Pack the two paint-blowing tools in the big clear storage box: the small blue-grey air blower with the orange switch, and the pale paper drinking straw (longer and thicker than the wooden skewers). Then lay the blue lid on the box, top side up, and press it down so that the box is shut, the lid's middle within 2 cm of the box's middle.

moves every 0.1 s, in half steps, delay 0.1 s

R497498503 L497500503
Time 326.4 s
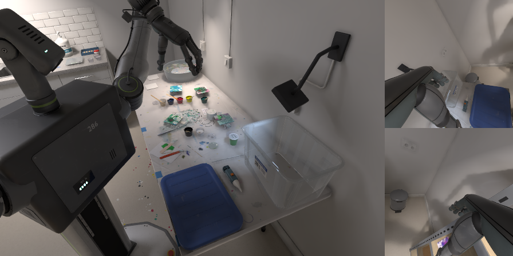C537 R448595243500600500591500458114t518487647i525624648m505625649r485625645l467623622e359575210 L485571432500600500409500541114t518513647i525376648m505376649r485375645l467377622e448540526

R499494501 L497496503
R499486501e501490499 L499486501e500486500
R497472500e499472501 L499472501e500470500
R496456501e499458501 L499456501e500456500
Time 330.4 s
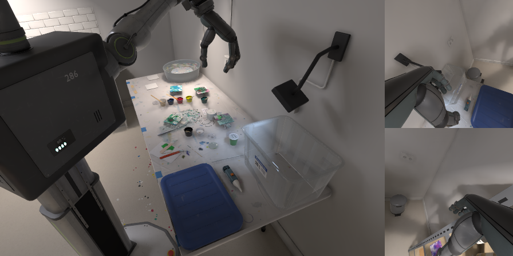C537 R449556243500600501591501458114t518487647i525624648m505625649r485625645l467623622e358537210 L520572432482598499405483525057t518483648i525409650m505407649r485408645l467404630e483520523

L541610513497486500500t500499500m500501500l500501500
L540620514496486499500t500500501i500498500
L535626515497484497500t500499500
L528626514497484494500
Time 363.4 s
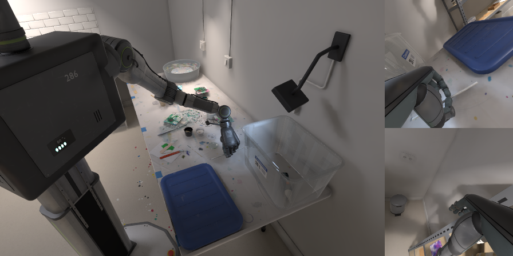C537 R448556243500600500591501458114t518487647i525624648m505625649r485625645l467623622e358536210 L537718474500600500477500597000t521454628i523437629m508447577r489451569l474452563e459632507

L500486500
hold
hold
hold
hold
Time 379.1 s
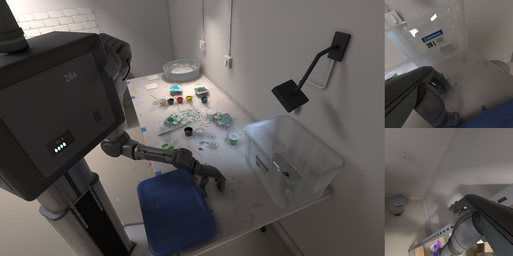C537 R448556243500600501591501458114t518487647i525624648m505625649r485625645l467623622e359537210 L513717413507598480407500464058t518483648i525407649m505406649r485406645l467404630e403659443

L432464531468484510500
L422474533462482510500
L419480533460480511500
L418482534459480513500
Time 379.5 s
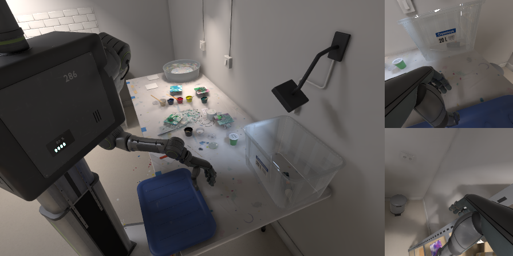C537 R448556243500600501591501458114t518487647i525624648m505625649r485625645l467623622e359537210 L501710417505592461411486456058t518483648i525407649m505406649r485406645l467404630e395656452

L418484534460480514500
L420486536462482513500
L420488536462482513500
L421490537462480513500
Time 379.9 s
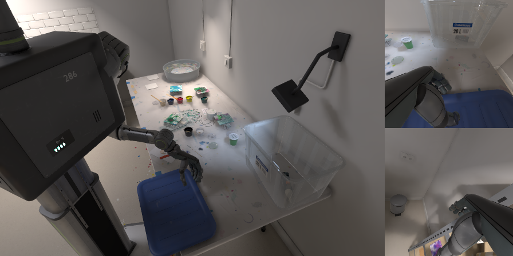C537 R448556243500600501591501458114t518487647i525624648m505625649r485625645l467623622e359537210 L487707422504580441419468451058t518483648i525407649m505406649r485406645l467404630e382647465

L422490536460480514500
L422492536460480514500
L422492536462480516500
L422494536463480514500
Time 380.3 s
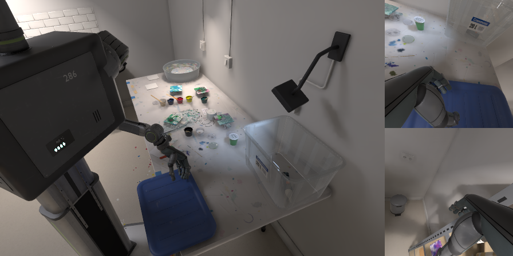C537 R448556243500600501591501458114t518487647i525624648m505625649r485625645l467623622e359537210 L473705427507564424429450451058t518483648i525407649m505406649r485406645l467404630e371636477

L424492534463480514500
L424494534463480517500
L427494534463478517500
L427498534465478519500
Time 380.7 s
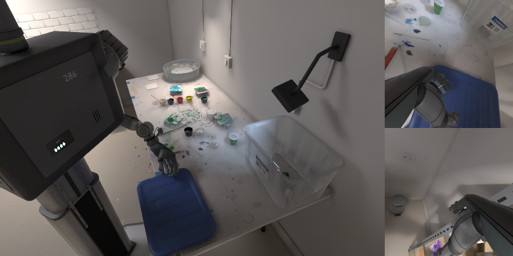C537 R448556243500600501591501458114t518487647i525624648m505625649r485625645l467623622e359537210 L459703432512546412440433456058t518483648i525407649m505406649r485406645l467404630e362624485

L428500536466478517500
L428502536466478517500
L431504536466478517500
L431506533465476519500
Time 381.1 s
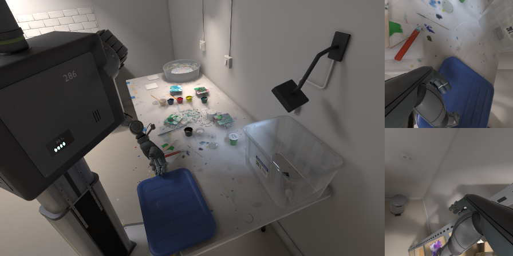C537 R448556243500600501591501458114t518487647i525624648m505625649r485625645l467623622e359537210 L446702437521528406454418465058t518483648i525407649m505406649r485406645l467404630e356614489

L429510531465476519500
L431514530465476516500
L432522531466476514500
L436528530466474514500
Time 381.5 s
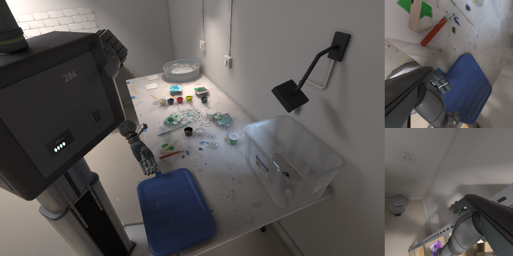C537 R448556243500600501591501458114t518487647i525624648m505625649r485625645l467623622e359537210 L434703443533511406468408478058t518483648i525407649m505406649r485406645l467404630e352609488

L442536530468474516500
L448542527468472516500
L458552520468472513500
L469560511469472511500
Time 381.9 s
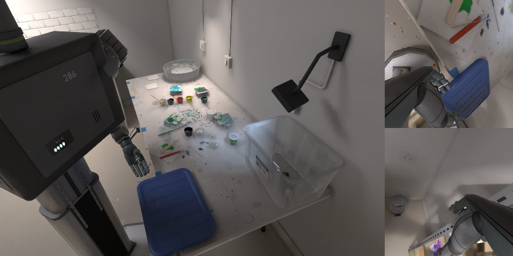C537 R448556243500600501591500458114t518487647i525624648m505625649r485625645l467623622e359537210 L424709448549495413479402494058t518483648i525407649m505406649r485406645l467404630e351611485

L482564499469474511500
L491562489470476510500
L499550484476480507500
L501536487482484504500
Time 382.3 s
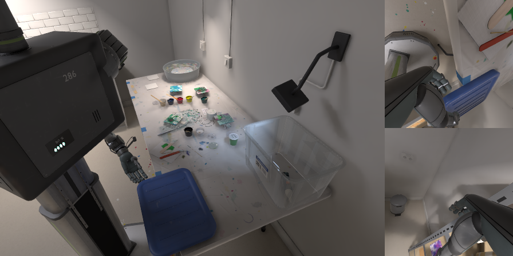C537 R448556243500600501591500458114t518487647i525624648m505625649r485625645l467623622e359537210 L421720448563483424485402510058t518483648i525407649m505406649r485406645l467404630e356622479

L501520493
hold
hold
hold
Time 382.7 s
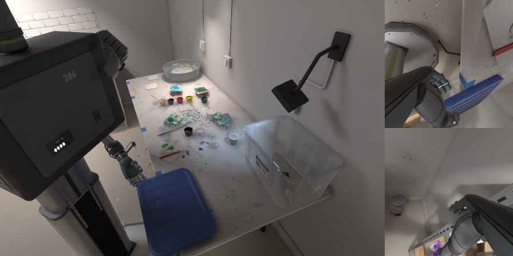C537 R448556243500600501591500458114t518487647i525624648m505625649r485625645l467623622e359537210 L421723447567479429485402515058t518483648i525407649m505406649r485406645l467404630e360628475

hold
hold
L501502501499500501500
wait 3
L516500484
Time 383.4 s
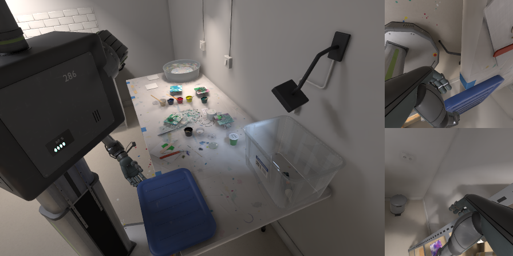C537 R448556243500600501591500458114t518487647i525624648m505625649r485625645l467623622e359537210 L421723447567479429486402515058t518483648i525407649m505406649r485406645l467404630e360628475

L531500466
L545500452
L549500450
L547500453
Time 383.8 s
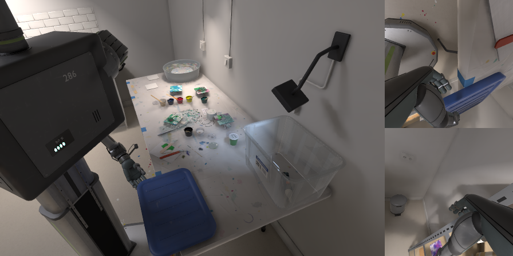C537 R448556243500600501591500458114t518487647i525624648m505625649r485625645l467623622e359537210 L427723440567479429486402515058t518483648i525407649m505406649r485406645l467404630e360629473

L538500462
L524500476
hold
hold
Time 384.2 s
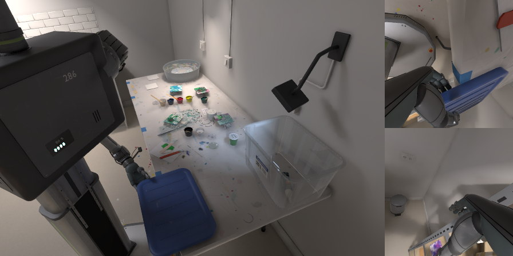C537 R448556243500600501591501458114t518487647i525624648m505625649r485625645l467623622e359537210 L433723434567479429486402515058t518483648i525407649m505406649r485406645l467404630e360631469

Lt500498500i500502500m500502500r500502500l500502500
Lt500495500i500505500m500505500r500505500l500506500
L500500503m500505500r500505500
Lt500495500i500505500m500505500r500506500l500506500
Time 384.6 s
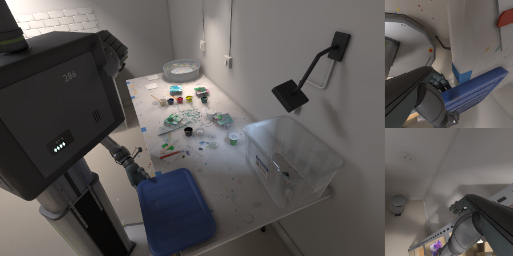C537 R448556243500600501591500458114t518487647i525624648m505625649r485625645l467623622e359537210 L433723434567479429486402515052t518480648i525410649m505410649r485409645l467408630e360631469

Lt500496500i500505500m500505500r500506500l500506500
Lt500496500i500505500m500505500r500506500l500506500
Lt500497500i500505500m500505500r500506500l501505500
Lt500496500i500505500m500505500r500506500l501505500
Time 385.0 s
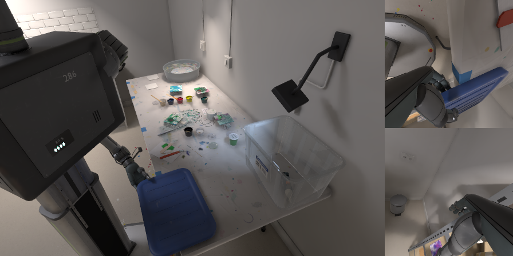C537 R448556243500600501591501458114t518487647i525624648m505625649r485625645l467623622e359537210 L433723434567479429486402515041t518475648i525416649m505416649r485416645l467415630e360631469

Lt500496500i500505500m500505500r500506500l500505500
Lt500496500i500505500m500505500r500506500l500505500
Lt500496500i500505500m500505500r500506500l500505500
Lt500496500i500505500m500505500r500506500l500505500
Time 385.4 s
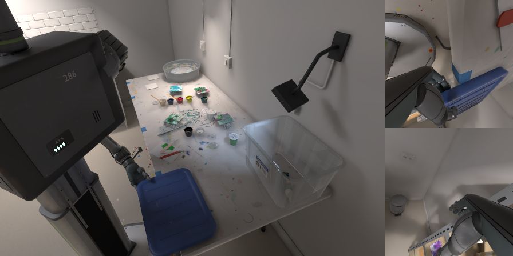C537 R448556243500600501591501458114t518487647i525624648m505625649r485625645l467623622e359537210 L433723434567479429486402515030t518471648i525422649m505422649r485424645l467421630e360631469

Lt500496500i500505500m500505500r500506500l500505500
Lt500495500i500505500m500505500r500506499l500505500
Lt500495500i500505500m500505500r500506499l500505500
Lt500495500i500505500m500505500r500506500l500505500
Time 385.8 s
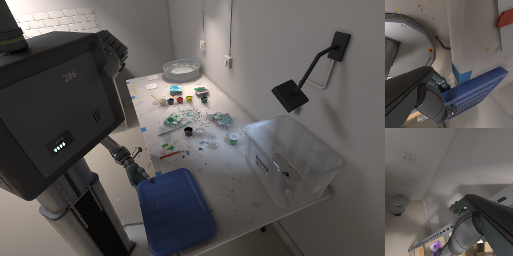C537 R448556243500600501591501458114t518487647i525624648m505625649r485625645l467623622e359537210 L433723434567479429486402515019t518465648i525429649m505429649r485432645l467428630e360631469

Lt500495500i500505500m500505500r500505500l500505500
Lt500495500i500506500m500505500r500504500l500505500
Lt500495500i500506500m500505500l500505500
Lt500495500i500505500m500505500r500501500
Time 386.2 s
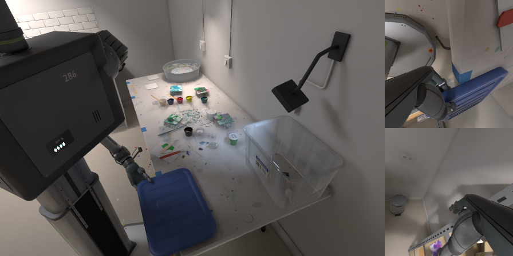C537 R448556243500600501591501458114t518487647i525624648m505625649r485625645l467623622e359537210 L433723434567479429486402515006t518459648i525435650m505435649r485437645l467434630e360631469

Lt500494498i500503498m500501499l501501500
Lt502482494i499509496m500503498r501503499l501502500
Lt503471488i499514493m500506496r501504498l501502499
Lt504469486i499516493m501508496r501505498l500502499
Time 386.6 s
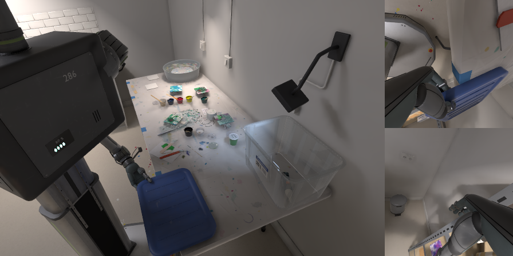C537 R448556243500600501591500458114t518487647i525624648m505625649r485625645l467623622e359537210 L433723434567479429486402515002t518457648i525437649m505437649r485438645l467436630e360631469

L499498501t504469487i499517493m501509496l500502499
L499480501499500499500t503469487l499501500
L500460503
L501440501494500497500m500508496
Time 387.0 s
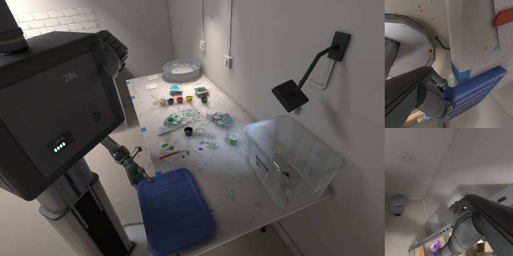C537 R448556243500600501591501458114t518487647i525624648m505625649r485625645l467623622e359537210 L433722434567480429486402514001t519456647i528438649m505438649r485439644l468437630e359630469

L501430501t501475490i496514494m500506497r500503499
L500434500494500494500t501476491l500501500
L500446500t501473489i496516493
L500468500t502470487i498518492m500507496r501503499
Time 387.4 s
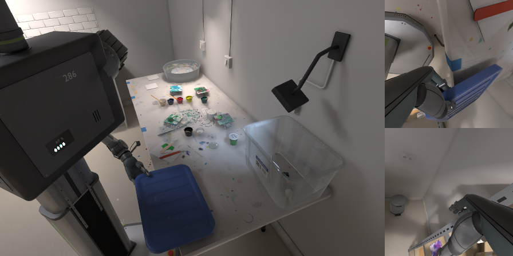C537 R448556243500600501591500458114t518487647i525624648m505625649r485625645l467623622e359537210 L433710434567478429485402516002t519457648i525437649m505437649r485440644l467438630e352622470

L501484501t502468486i499519491m500508496l500501500
hold
hold
L501500501494500497500
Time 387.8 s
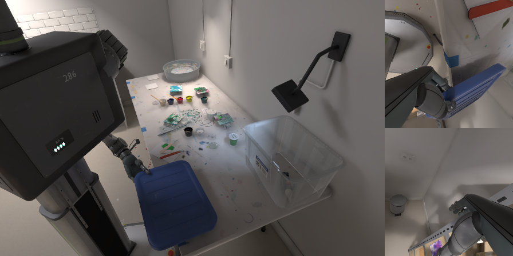C537 R448556243500600501591501458114t518487647i525624648m505625649r485625645l467623622e359537210 L433707434567478429484403516001t520457648i530438649m504438648r486439645l467438630e350620470

hold
Lr500504498l501502499
L503496503
L517484508497502494500
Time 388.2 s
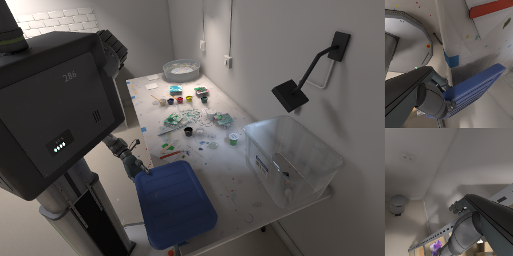C537 R448556243500600501591500458114t518487647i525624648m505625649r485625645l467623622e359537210 L433707434567476429484403517001t520457648i530438649m504438648r485440645l468439629e351620470

L537468517t500468486i493519491l500501500
L561448527499504493500
L579432534499504493500
L591424539499504493500i490519491m501506497
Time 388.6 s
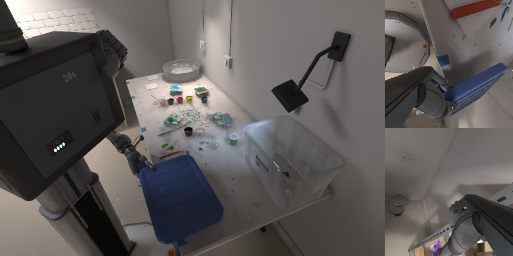C537 R448556243500600501591500458114t518487647i525624648m505625649r485625645l467623622e359537210 L441701437565475428482403517001t522458648i533439648m504439648r485440644l469438630e352619475

L593420539497504494500
L595420541497504494500
L595418538
L596420536496502496500
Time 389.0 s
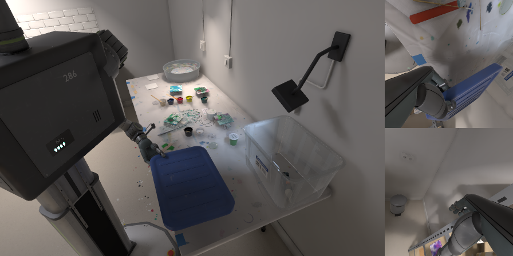C537 R448556243500600501591500458114t518487647i525624648m505625649r485625645l467623622e359537210 L457687444562475426481403517001t520456648i527437649m504438648r485441644l469440629e357615490

L598420535497504497500
L598420535497504497500
L599420534497504497500
L601424532496502496500
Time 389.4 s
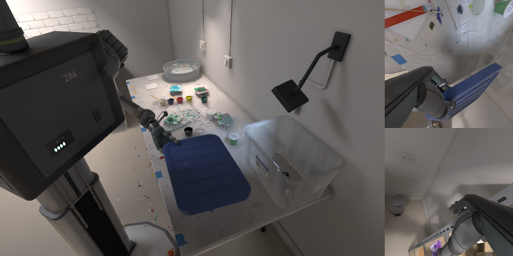C537 R448556243500600501591500458114t518487647i525624648m505625649r485625645l467623622e359537210 L475673450560475424481403517001t520456648i527437649m504438648r485441644l468440629e370609509

L603428529496502496500
L608436528
L612444529497502497500
L617458532t499469486m501507497l499500500
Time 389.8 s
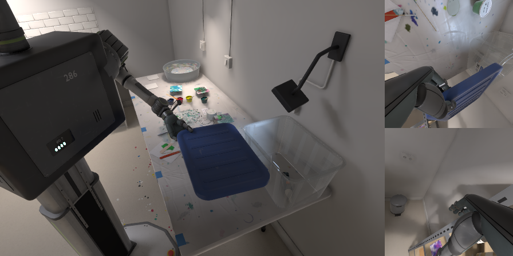C537 R448556243500600500591501458114t518487647i525624648m505625649r485625645l467623622e359537210 L493660456558474422481404518001t520456648i527437649m504438648r485441644l468440629e390600526

L620470535
L622482539496496499500
L622490542
L619494545
